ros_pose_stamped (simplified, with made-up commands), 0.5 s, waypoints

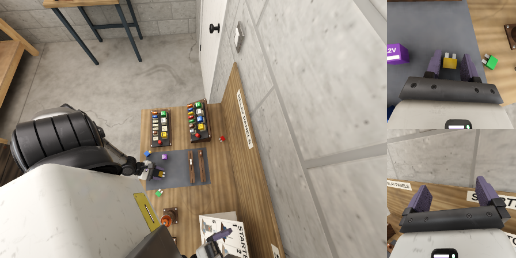R 196 -156 393, 92 -11 38, -19 -97 17, 94. L 79 215 23, 57 -59 -57, -72 -70 0, 42. Base. Head 56 69. Camera 191 47 907, 20 30 -93, 83 -56 0
right_pose: {position: {x: 0.1963, y: -0.1561, z: 0.3929}, orientation: {x: 0.558, y: 0.016, z: 0.820, w: 0.125}}
right_gripper: {position: 0.0940}
left_pose: {position: {x: 0.0787, y: 0.2149, z: 0.0227}, orientation: {x: 0.817, y: -0.346, z: 0.426, w: 0.179}}
left_gripper: {position: 0.0416}
base: {forward: 0.0000, left: 0.0000, turn_left: 0.000}
head: {pan: 0.982, tilt: 1.200}

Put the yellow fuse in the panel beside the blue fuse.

right_pose: {position: {x: 0.1962, y: -0.1562, z: 0.3929}, orientation: {x: 0.558, y: 0.016, z: 0.820, w: 0.125}}
left_pose: {position: {x: 0.0786, y: 0.2149, z: 0.0228}, orientation: {x: 0.817, y: -0.346, z: 0.425, w: 0.179}}
left_gripper: {position: 0.0216}
head: {pan: 0.980, tilt: 1.200}
